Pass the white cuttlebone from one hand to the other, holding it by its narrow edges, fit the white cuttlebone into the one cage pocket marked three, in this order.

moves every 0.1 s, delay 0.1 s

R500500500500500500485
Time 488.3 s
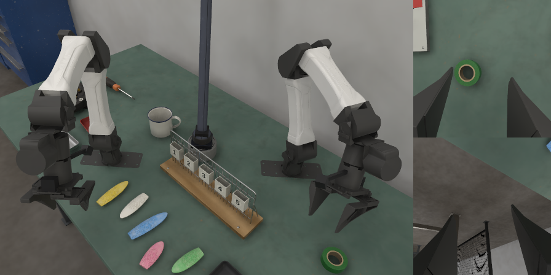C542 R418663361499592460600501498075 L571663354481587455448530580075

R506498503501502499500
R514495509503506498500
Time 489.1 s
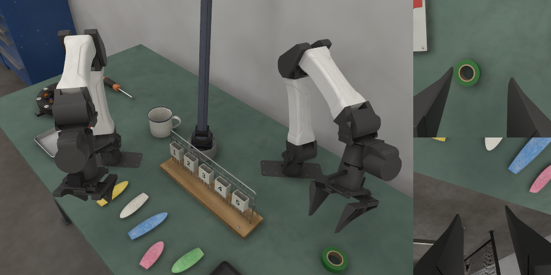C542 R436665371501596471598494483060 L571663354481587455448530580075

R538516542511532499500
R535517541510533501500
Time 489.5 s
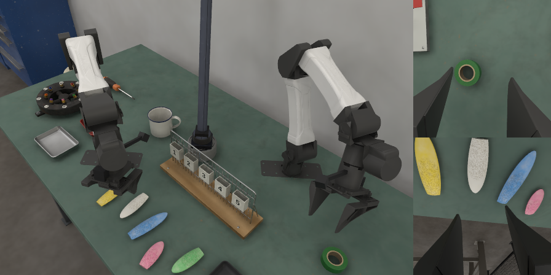C542 R448670384496598482592496461060 L571663354481587455448530580075

R519528520501527503500
R512528511499522503500
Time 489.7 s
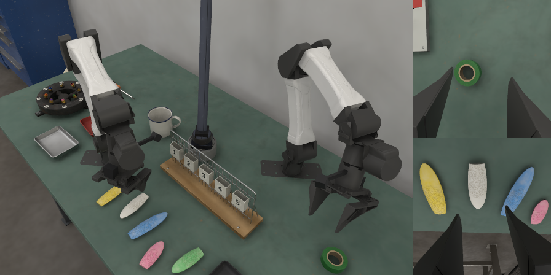C542 R451674389492599485587500451060 L571663354481587455448530580075

R506523502498516502500
R504516497
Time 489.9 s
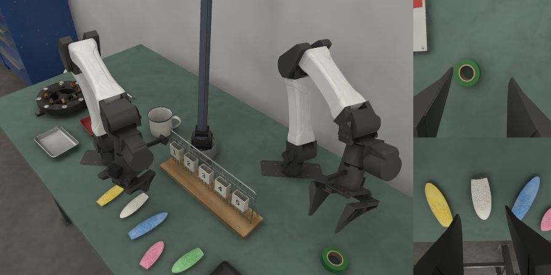C542 R452678391489599487583502444060 L571663354481587455448530580075

R503509494
hold
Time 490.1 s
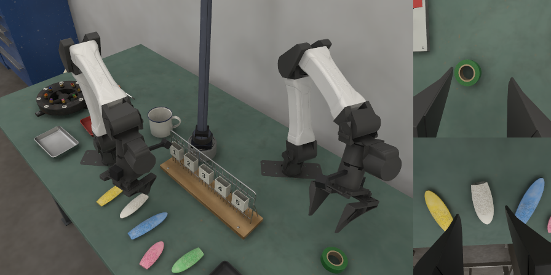C542 R453680391489598487581501441060 L571663354481587455448530580075

hold
hold
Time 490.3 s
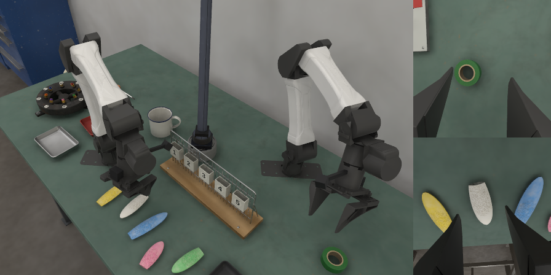C542 R453680390489598486580501440060 L571663354481587455448530580075

R500502497499501500495
R500508498500501499500
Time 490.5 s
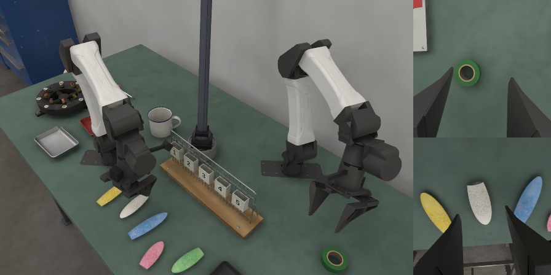C542 R453680390489598486580500440060 L571663354481587455448530580075

R499515497502500498500
R499522496502500497500
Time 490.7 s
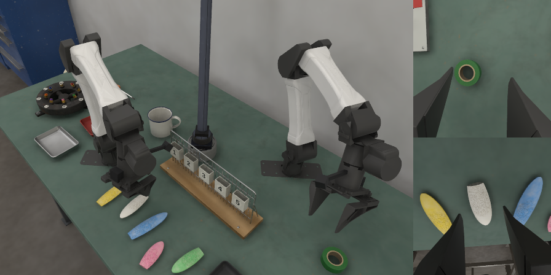C542 R452682390489598487579501439055 L571663354481587455448530580075

R499526495502499497500
R500526494
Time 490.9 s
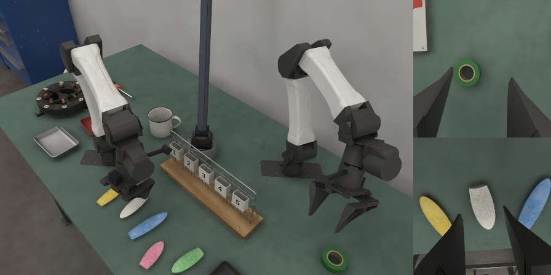C542 R451685390489599489579502439055 L571663354481587455448530580075

R501523493500498497500
R502518493
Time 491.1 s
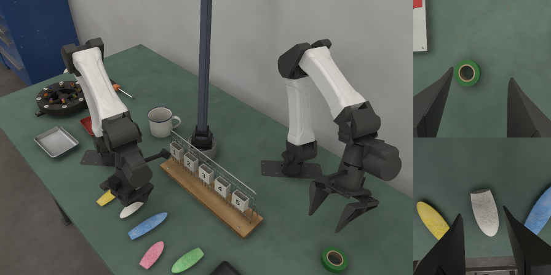C542 R451689390489599491579503439055 L571663354481587455448530580075

R503513493
R504509494498499497500
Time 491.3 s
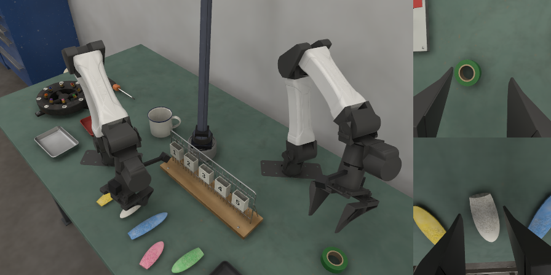C542 R450691390490599491579503439055 L571663354481587455448530580075

hold
hold
